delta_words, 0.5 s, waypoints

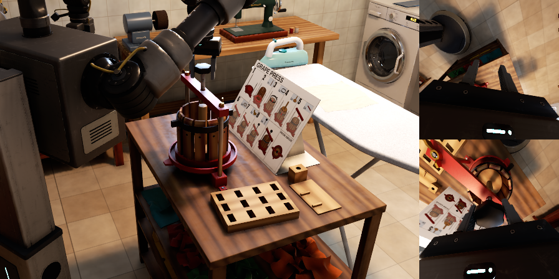R -17 533 1346, 0 100 -1, -99 0 17, 55. L -445 534 1535, 0 100 0, 28 0 96, 44. Base. Camera 1681, 0 50 87, 100 -1 0

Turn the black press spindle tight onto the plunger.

R left 2 away 2 ccw 4 open 15 L left 1 away 1 tipaway 0 B500500500
